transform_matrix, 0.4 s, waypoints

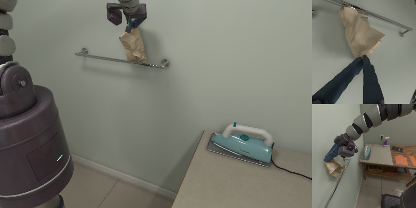R 71 705 1369, -42 72 -54, -86 -50 0, 1. Camera 689 -321 1599, -37 77 -52, 91 42 -2
matrix: 0.274 -0.863 -0.424 0.071 -0.470 -0.504 0.724 0.705 -0.839 0.001 -0.544 1.369; gripper: 0.001

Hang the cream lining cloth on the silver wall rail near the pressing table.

matrix: 0.270 -0.883 -0.383 0.069 -0.511 -0.468 0.721 0.691 -0.816 0.001 -0.578 1.245; gripper: 0.000
